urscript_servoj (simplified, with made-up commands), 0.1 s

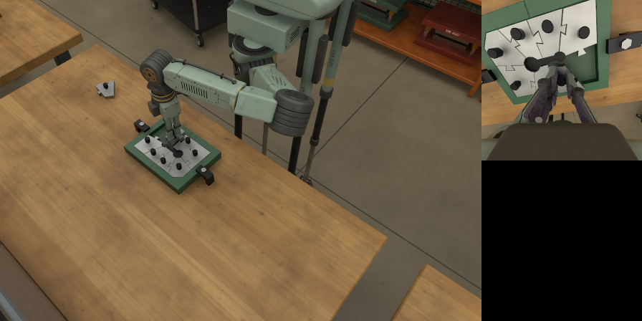R joints -53 111 69 133 -119 -91 -63, 522 -105 70, 0 1 -100, -36 -93 -1, 14. Torso joints 618. Base. Camera 1048 508 963, -49 -34 -80, -56 83 0
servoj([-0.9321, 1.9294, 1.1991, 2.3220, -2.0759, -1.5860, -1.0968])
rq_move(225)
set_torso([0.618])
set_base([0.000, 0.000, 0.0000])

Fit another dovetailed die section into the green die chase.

servoj([-0.9340, 1.9305, 1.1965, 2.3218, -2.0787, -1.5870, -1.0999])
rq_move(255)
